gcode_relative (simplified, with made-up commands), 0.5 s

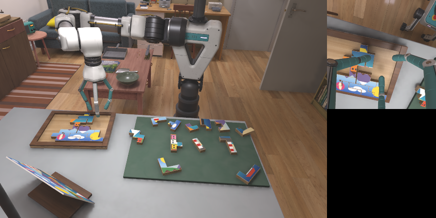R 428 -359 65, 5 -2 -100, 11 99 -2, 58, tips 0 -35 199, 31 18 199, -30 18 199. Base. Camera 1127 24 615, -81 -13 -58, -18 98 4

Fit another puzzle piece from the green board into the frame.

G91 G1 X-19.1 Y134.2 Z0.8 A0.9 B2.0 C32.7 S57.7
